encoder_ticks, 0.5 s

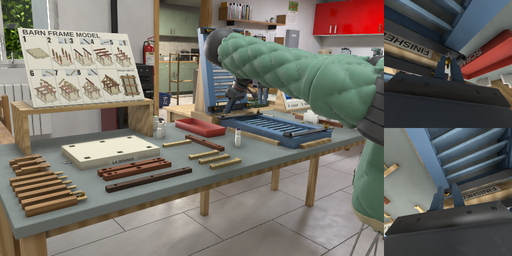R joints 105 70 -102 96 -85 92 -132, 760 -565 122, 0 0 -100, 38 93 0, 21. L joints 104 -14 -108 64 86 -72 82, 848 -384 86, 42 1 -91, -4 100 0, 13. Torso joints 537. Base. Camera 12 930 364, 61 -76 -23, -78 -63 3
3246,2845,893,3140,1078,3097,543,21,3230,1892,820,2776,3028,1230,2983,13,537,0,0,2048

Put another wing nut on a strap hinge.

3246,2845,893,3141,1078,3097,544,21,3221,1892,816,2779,3020,1235,2989,0,537,0,0,2048
